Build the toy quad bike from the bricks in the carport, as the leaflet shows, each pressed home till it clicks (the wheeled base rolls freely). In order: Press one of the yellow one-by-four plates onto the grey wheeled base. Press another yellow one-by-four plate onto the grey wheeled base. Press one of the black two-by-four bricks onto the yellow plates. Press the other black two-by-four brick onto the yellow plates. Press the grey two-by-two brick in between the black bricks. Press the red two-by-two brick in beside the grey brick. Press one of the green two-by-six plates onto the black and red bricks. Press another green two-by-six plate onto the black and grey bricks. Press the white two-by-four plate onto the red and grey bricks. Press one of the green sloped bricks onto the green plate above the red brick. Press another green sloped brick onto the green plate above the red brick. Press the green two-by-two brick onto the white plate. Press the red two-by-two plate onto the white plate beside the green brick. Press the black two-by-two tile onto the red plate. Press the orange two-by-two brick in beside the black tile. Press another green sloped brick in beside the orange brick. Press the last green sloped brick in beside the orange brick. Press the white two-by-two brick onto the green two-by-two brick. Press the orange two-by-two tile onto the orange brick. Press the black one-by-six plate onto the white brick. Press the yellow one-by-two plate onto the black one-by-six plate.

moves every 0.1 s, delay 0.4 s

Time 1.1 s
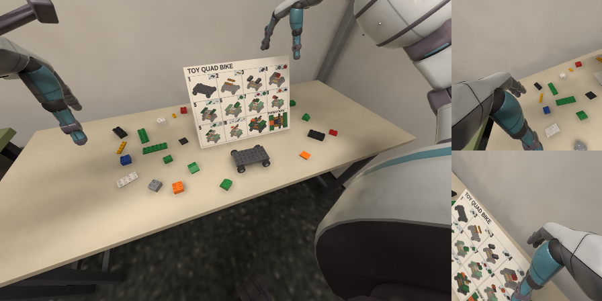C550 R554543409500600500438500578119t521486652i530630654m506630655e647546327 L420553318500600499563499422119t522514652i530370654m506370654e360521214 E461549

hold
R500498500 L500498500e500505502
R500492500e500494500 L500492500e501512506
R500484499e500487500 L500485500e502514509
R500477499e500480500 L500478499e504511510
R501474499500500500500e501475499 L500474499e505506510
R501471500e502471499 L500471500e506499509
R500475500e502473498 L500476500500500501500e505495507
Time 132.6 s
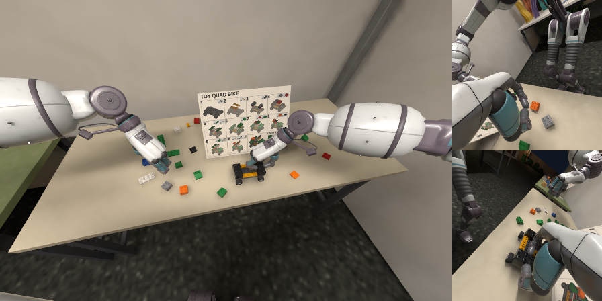C552 R541640339499600503401499485013t525534633i526580635m509555579e649549280 L444620325500600500413500550000t523453632i530433635m509445581e341536273 E506551

R498501500 Lt500501501i496496502m500500497
R499502500 Lt500503501i497496501m500499498
R500503500e499497502 Lm500500502
Re499496502 Lm500500504
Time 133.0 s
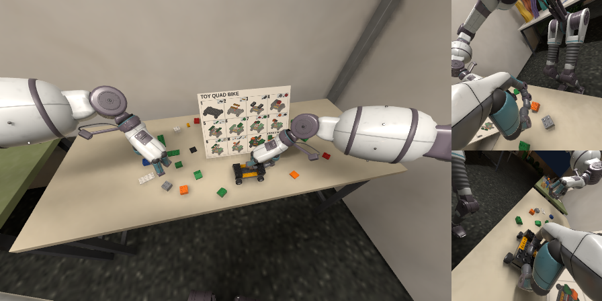C552 R541639340497599511401498485013t525534633i526580635m509555579e652549276 L444619325500600500413500550000t523449631i533438633m509445580e341536273 E506551

R500501502 Lt501495498i501506498m500501506
R499501502 Lt502489495i502511495m500500503
R500501502 Lt503488494i501511494m500500499
R500501500 Lt501494497i499505497m500500496
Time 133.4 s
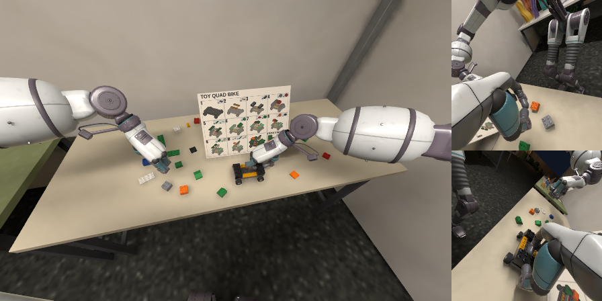C552 R540639340497599511401498485013t525534633i526580635m509555579e651549277 L444619325500600500413500550000t523452632i529433634m509445579e341536273 E506551

R501500498 Lt501499499i496499500
R500500499 Lt500503501i496496502m500500497
R500500502 Lt500503501m500499500
R499501503497500499500 Lm500500502
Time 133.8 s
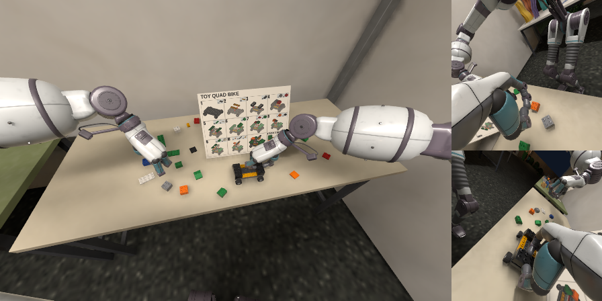C552 R540640340497599510401498485013t525534633i526580635m509555579e651549278 L444620325500600500413500550000t523449631i534438633m509445582e341536273 E506551

R500501503493500498500 Lt501498499i500502499m500500505
R500502503491500498500 Lt502492497i501507496
R499502502491500499500 Lt502488494i501511493m500500501
R499503501492500499500 Lt502492496i501508495m500500496
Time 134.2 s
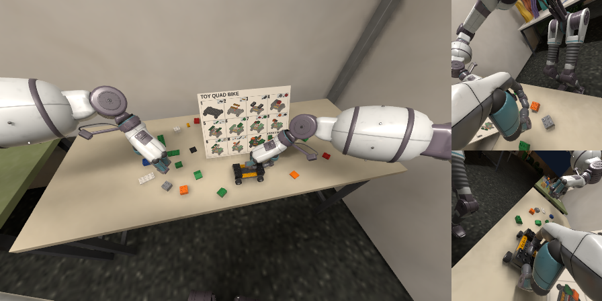C552 R540640340497599510401498485013t525534633i526580635m509555579e651549278 L444619325500600500413500550000t523452632i530434635m509445579e341536273 E506551

R500503501494500499500 Lt501497499i498502499m500500496
R500503500496500499500 Lt500502501i495496502m500500496
R501504499 Lt500503501i496496502m500499498
R500506499 Lt500503501m500500501
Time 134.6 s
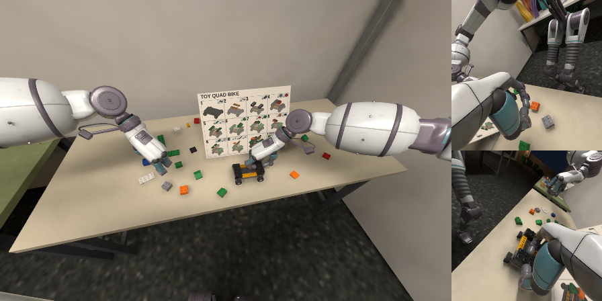C552 R540640340499600498401498485013t525534633i526580635m509555579e648550281 L444620325500600500413500550000t523449631i534437633m509445583e341536273 E506551

R500507499 Lm500500504
R501508499 Lt501495498i501505497m500501505
Lt502489495i502511494m500500503
R501506500 Lt502488494i501512493m500500499
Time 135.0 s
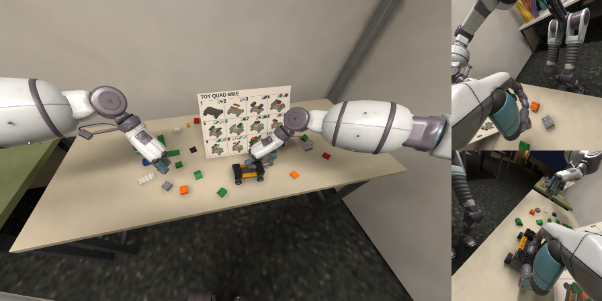C552 R540641341500600494401499486013t525534633i526580635m509555579e646550284 L444620325500600500413500550000t523451632i530433635m509445578e341536273 E506551

R501504500 Lt501494497i499505497m500500496
Lt500499499i497500500
Lt501503501i500497501m500500497
Lm500499500
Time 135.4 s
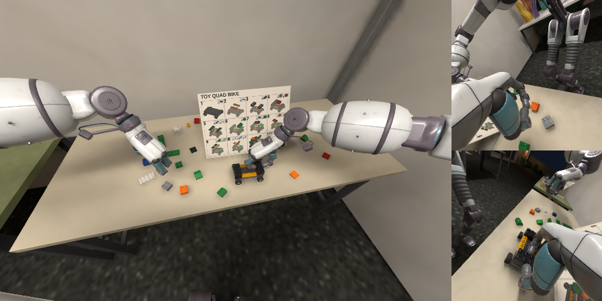C552 R540641341500600494401499486013t525534633i526580635m509555579e646551284 L444620325500600500413500550000t524449631i533437633m509445583e341536273 E506551

Lt501502501m500500503
R500503499 Lt501498499i501502499m500500505
R500501500 Lt501492496i501508496
R501499500 Lt502488494i502511494m500499500
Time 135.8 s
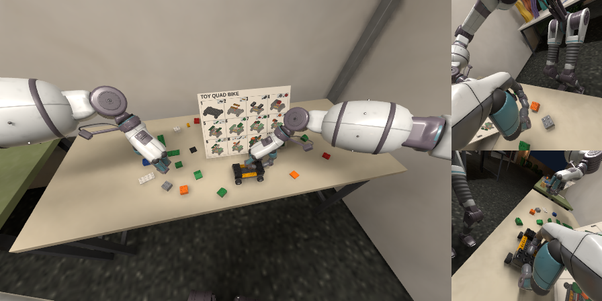C552 R540641341500600494401499485013t525534633i526580635m509555579e646551284 L444620325500600500413500550000t523451631i529434634m509445579e341536273 E506551

R501497500 Lt502492496i501508496m500500496
R500496500 Lt501497499i498502499
Re500494501 Lt500502501i495496502m500500497
Lt500504501i496496502m500499498
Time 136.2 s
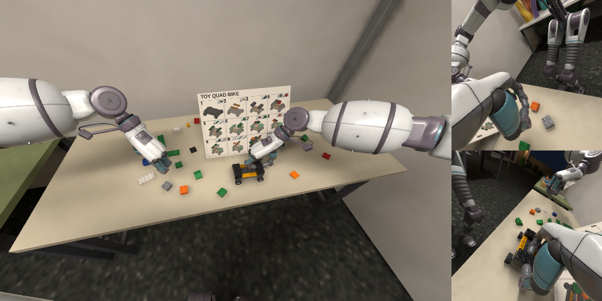C552 R540640340500600494401499485013t525534633i526580635m509555579e646551284 L444620325500600500413500550000t523450631i531436634m509445583e341536273 E506551

R500500500 Lm500500501
Lm500501504
R501500499501500500500 Lt501494498i501505497m500501505
R501499498504500500500 Lt502489495i502510494m500500502
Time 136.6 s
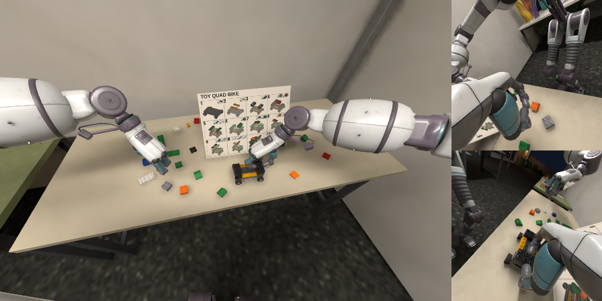C552 R540639340500600494401499486013t525534633i526580635m509555579e646550283 L444619325500600500413500550000t523450631i531434634m509445579e341536273 E506551

R501498497507500501500 Lt502488494i500511493m500499499
R501497496509499502500 Lt501494497i499505497m500500496
R501497495508499502500 Lt500499500i495499501m500500496
R501500497505499501500 Lt500503501i495495502m500500497
